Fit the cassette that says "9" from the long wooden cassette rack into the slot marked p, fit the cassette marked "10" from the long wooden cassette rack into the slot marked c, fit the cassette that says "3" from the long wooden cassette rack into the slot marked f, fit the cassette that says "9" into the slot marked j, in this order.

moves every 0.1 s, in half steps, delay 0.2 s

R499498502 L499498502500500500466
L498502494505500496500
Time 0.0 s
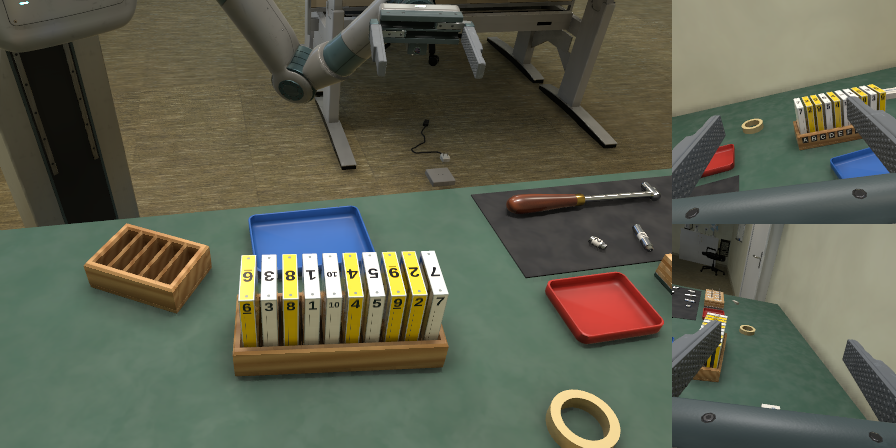C539 R403558332599507488489487401128e294611386 L539581442500507400400502500128e488633547

L494506481511502488500
L491510465519502480500
L489514451525504473500
L487516443531506470500
L486516440534508469500
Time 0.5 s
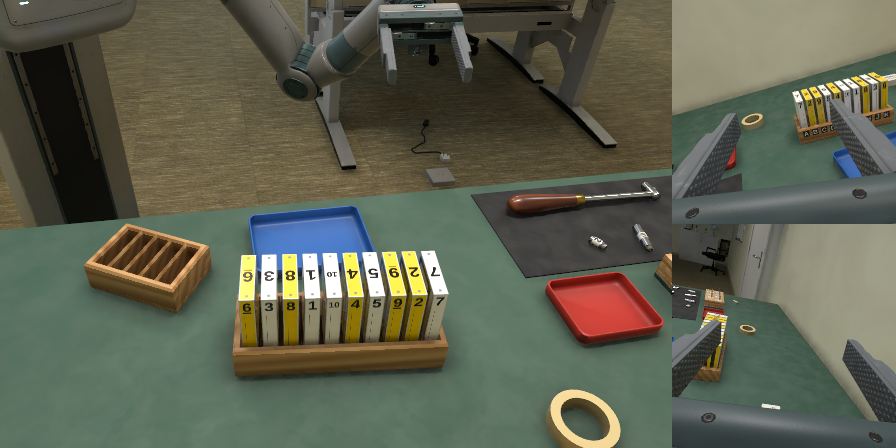C539 R403558332599507488489487401128e294611386 L538583438500514401400509501094e490631546

L486516440536510466500
L486516440536510466500
L486516440534512469500
L486514440534514469500
L486512441535516471500
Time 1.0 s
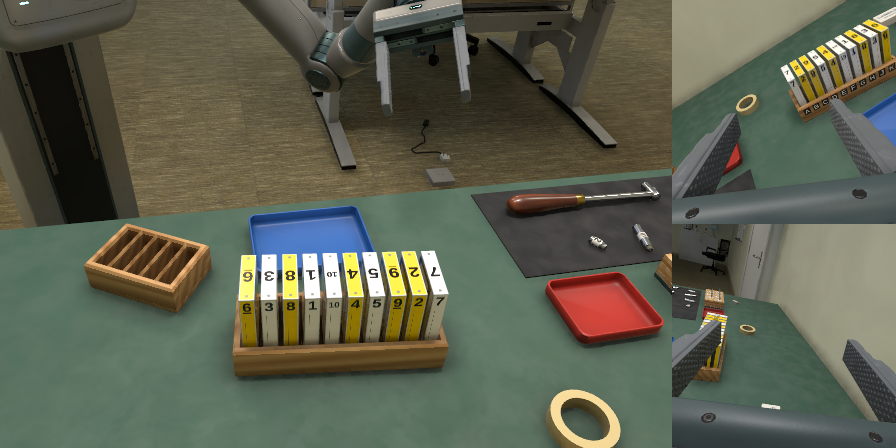C539 R403558332599507488489487401128e294611386 L535587423500541409406532514094e506619537

L486512441535518471500
L484510442536520472500
L484510442534520473500
L485508444534522473500
L485508444534522475500
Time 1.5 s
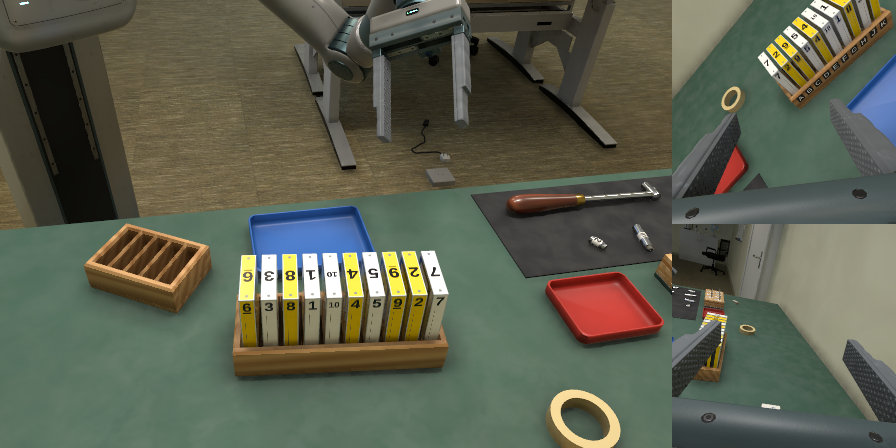C539 R403558332599507488489487401128e294611386 L533590411500561421417544534094e516609525

L485508444535524477500
L485508444535526477500
L487508443535528479500
L486506446533528479500
L486506446534528481500
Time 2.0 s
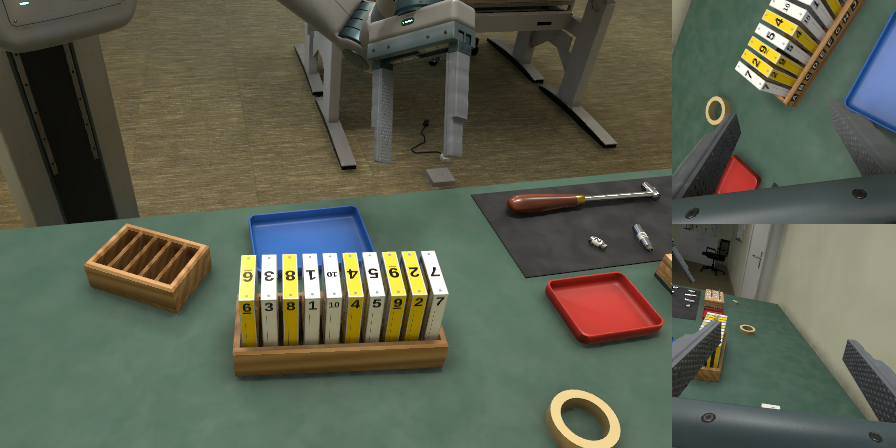C539 R403558332599507488489487401128e294611386 L530592398500579439433546559094e522595507

L486508446534530481500
L486510446533530484500
L486510446533530486500
L486512446534530488500
L488514445534532490500
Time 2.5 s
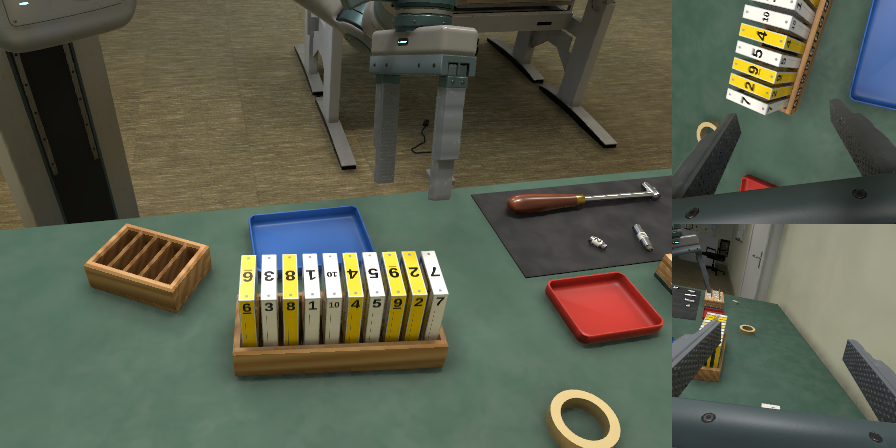C539 R403558332599507488489487401128e294611386 L527595386500592461454535582094e522579486

L486518446533532490500
L486520446533534492500
L487522450531532493500
L489520455528528496500
L491518465522522496500
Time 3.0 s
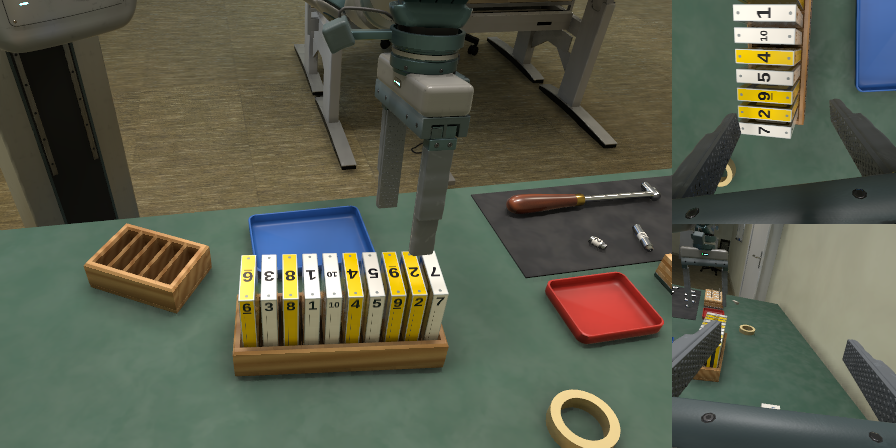C539 R403558332599507488489487401128e294611386 L524599373499599486478514597094e513563464

L492514475516516497500
L496510487508510498500
hold
hold
hold
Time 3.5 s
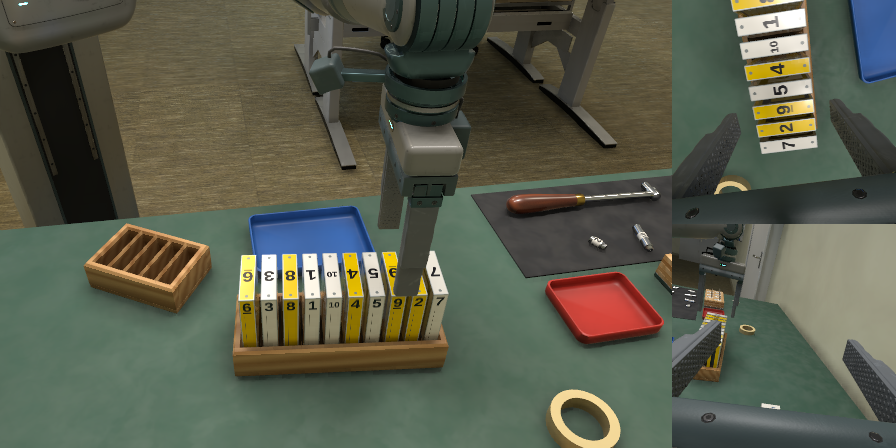C539 R403558332599507488489487401128e294611386 L522603366500600500492500600094e497549447

L499498502
L499498502500500500500
hold
hold
hold
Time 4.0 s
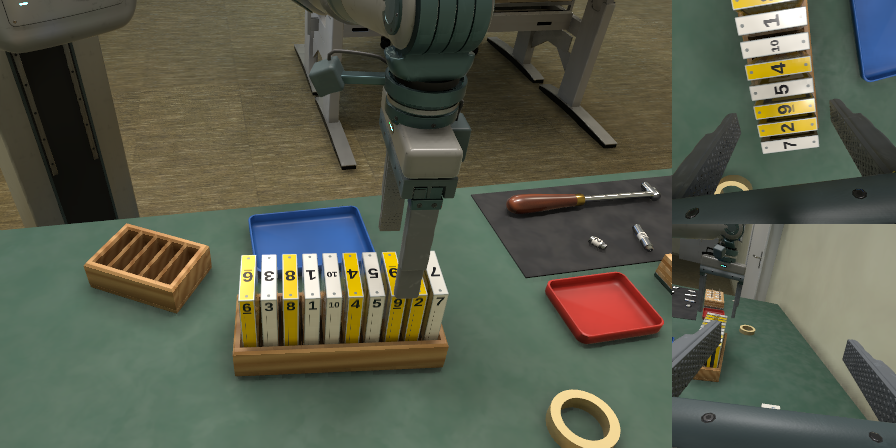C539 R403558332599507488489487401128e294611386 L522603366500600500492500600094e496549447

hold
hold
L498496507
L497496509
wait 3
L499514502
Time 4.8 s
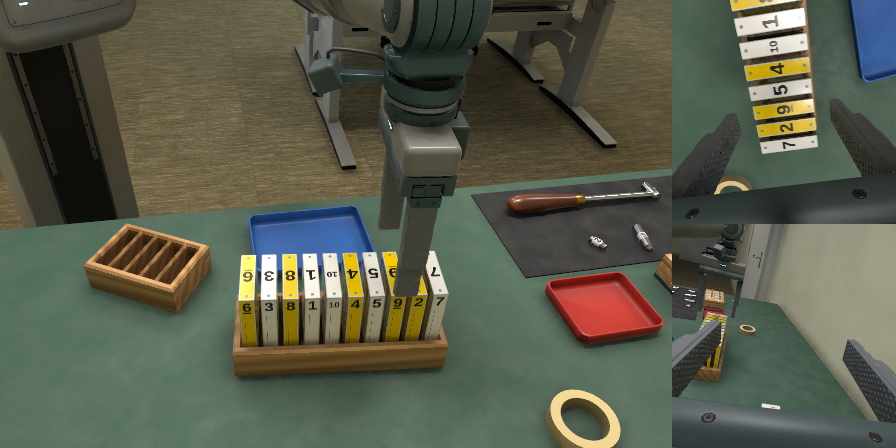C539 R403558332599507488489487401128e294611386 L522603367500600500492500600094e497549447

L499534502
L499552502
L499560502
L499558504
L499550504
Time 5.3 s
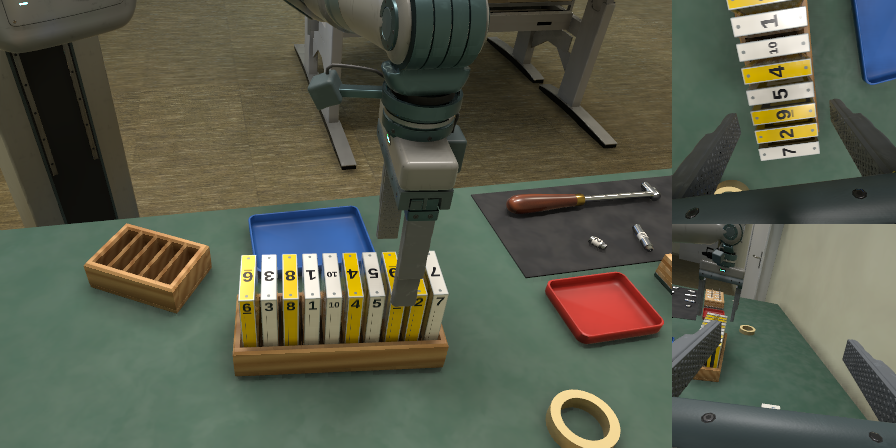C539 R403558332599507488489487401128e294611386 L522609366500600500492500600094e497553447

L499532504
hold
hold
hold
hold
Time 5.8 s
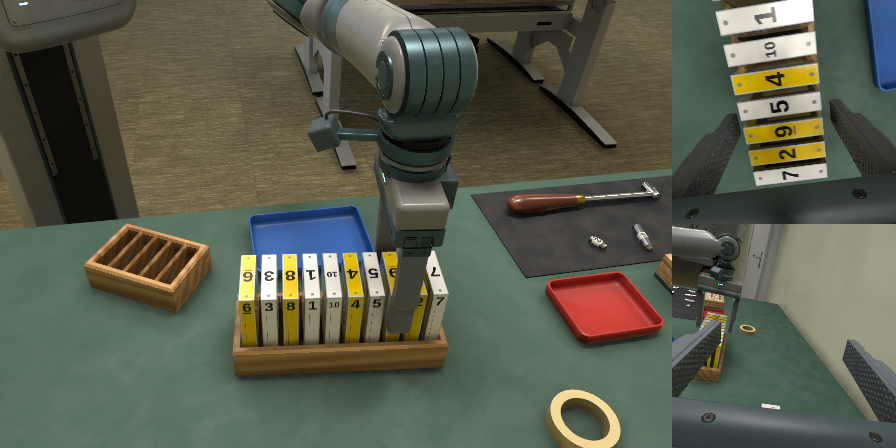C539 R403558332599507488489487401128e294611386 L522617366500600500492500600094e496557448

L499498504500500500460
L499498504500500500460
L499496504500500500460
L499496504500500500460
L497496505500500500490
L497496503500500500490
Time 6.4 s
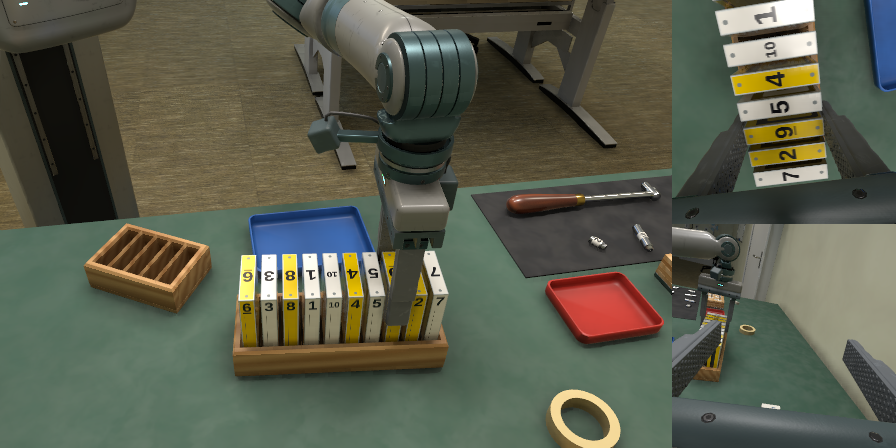C539 R403558332599507488489487401128e294611386 L522617366500600500492500600069e496557448

L497480503500500500490
L499450504
L499414504
L499386504
L499374504
L497374505
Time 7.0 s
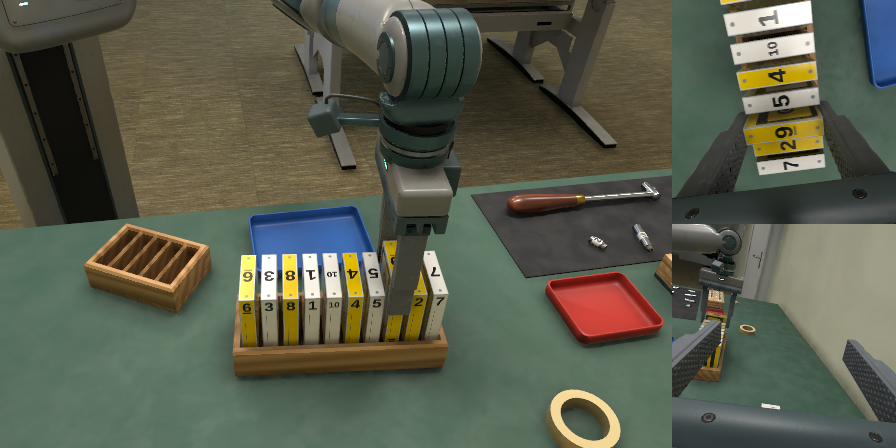C539 R403558332599507488489487401128e294611386 L522611366500600500492500600069e496554447

L486390510500502500500
Re503500497 L469410516500506500500e508462506
L444438523500510500500e526500517
L421460530500514500500e538514530
L400482537500516500500e541522531
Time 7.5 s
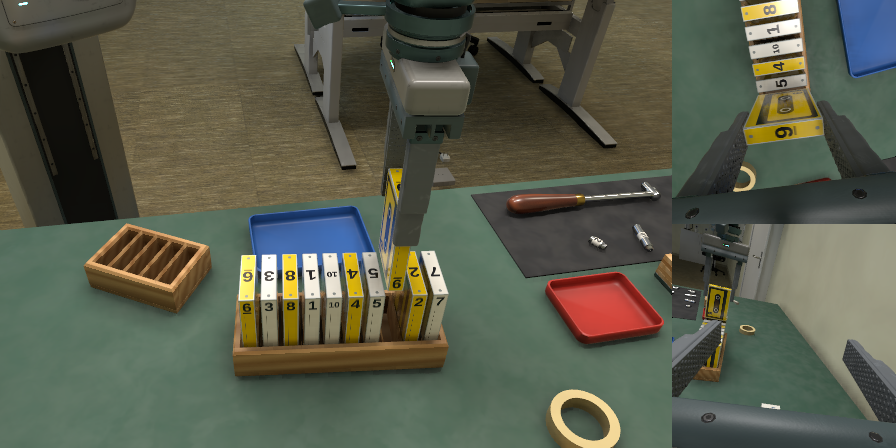C539 R403558332599507488489487401128e294611386 L520587367500600500493500600069e496540446

L385494541501518502500e542510535
L375500544501518504500e537494531
Re501500498 L370502546501520504500e528478525
L370502546501520504500e520464519
L370504546503520503500e510450512
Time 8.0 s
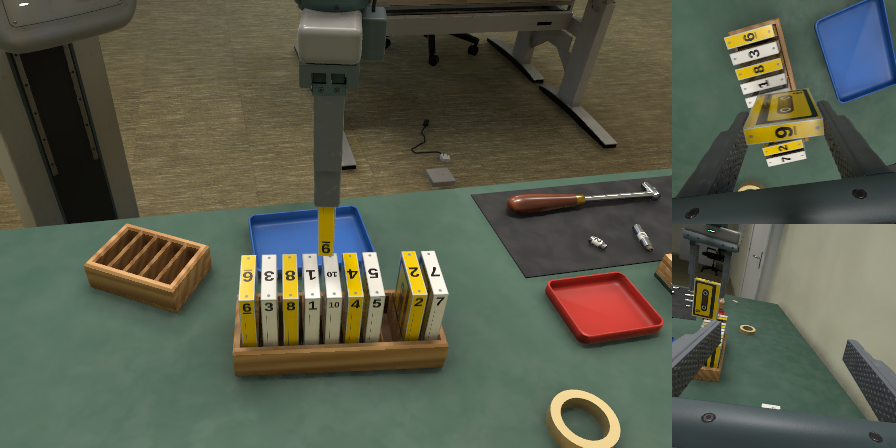C539 R403558332599507488489487401128e294611386 L500582373502600499505501600069e505543454

L375518544503520503500e504450507
L381538542503520503500e498474501
L391560540501520504500
L400582537501520504500
L415590530501518502500
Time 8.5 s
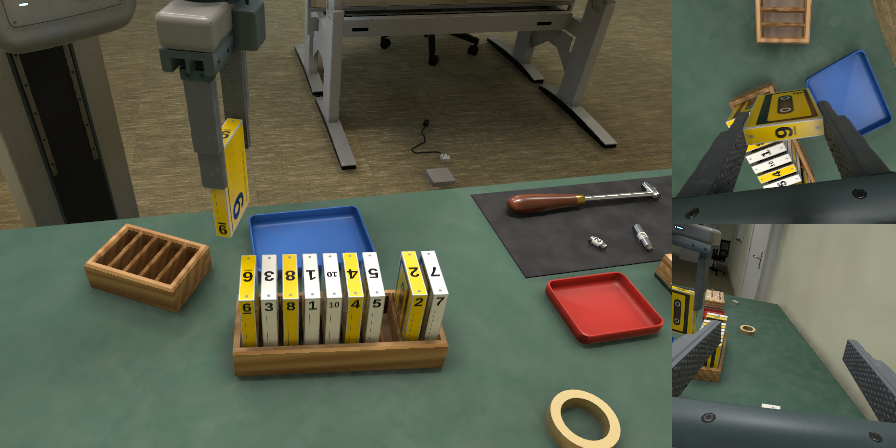C539 R403558332599507488489487401128e294611386 L474584381501600500520500598069e508534457

L432590523501516502500
L455572516501512502500
L476542511
L490516507498504501500
hold
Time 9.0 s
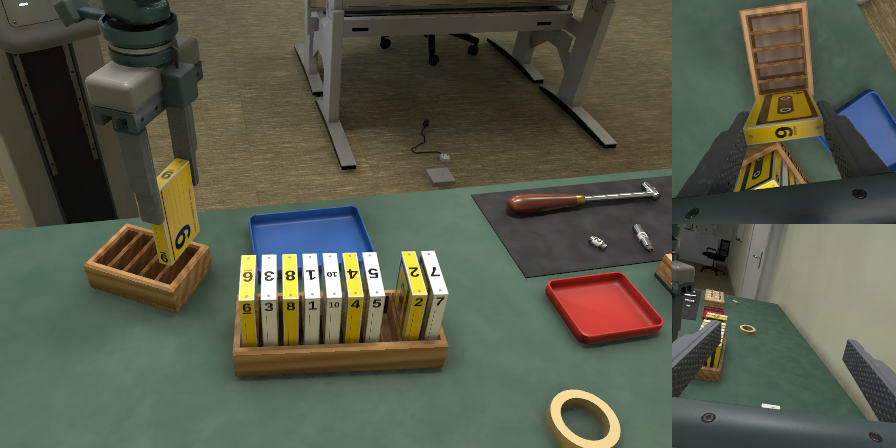C539 R403558332599507488489487401128e294611386 L456603387500600501532499595069e506546455

hold
L501498502
hold
hold
L501498502
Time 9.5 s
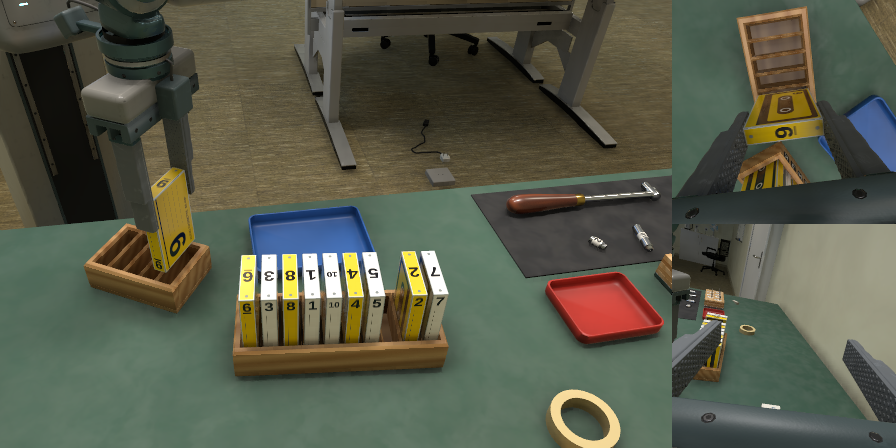C539 R403558332599507488489487401128e294611386 L455604387500600500533500594069e506546455

L502498499
hold
hold
hold
hold
L499510504
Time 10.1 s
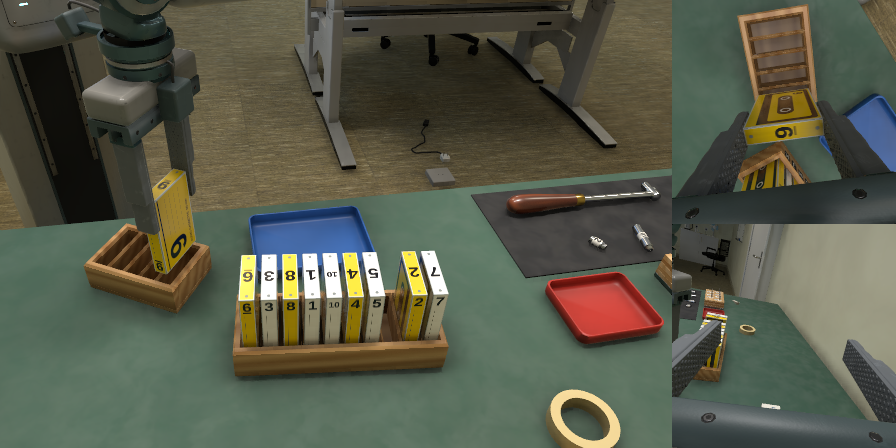C539 R403558332599507488489487401128e294611386 L456604387500600500533500594069e506546455

L501524504
L501532504
L501532504
L501534502500500500500
L501538502
L499538502
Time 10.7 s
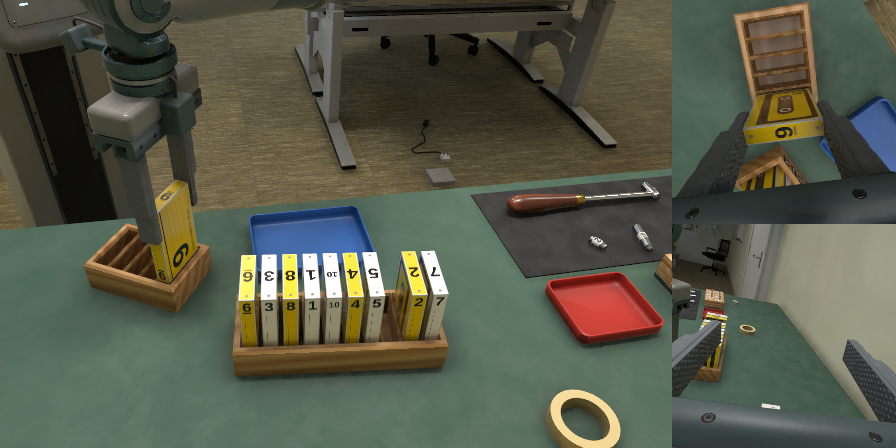C539 R403558332599507488489487401128e294611386 L456609387500600500533500594069e506549455

L499534502
L501520502
hold
hold
hold
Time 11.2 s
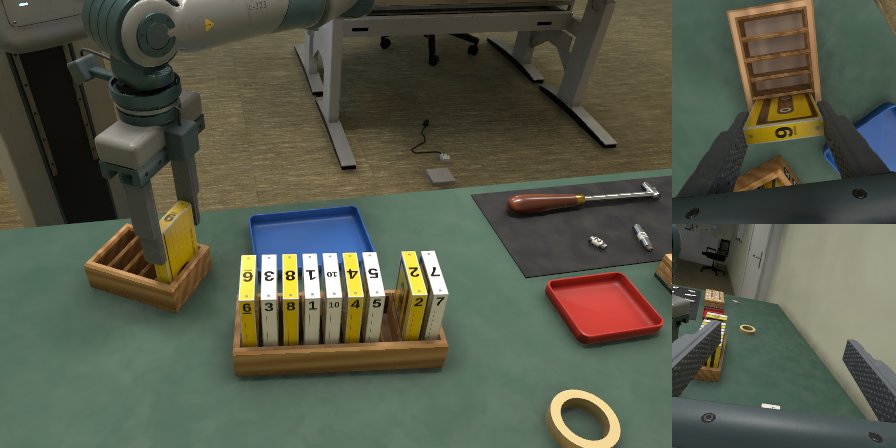C539 R403558332599507488489487401128e294611386 L456617387500600500533500594069e506554455

L499498502500500500525
hold
hold
hold
hold
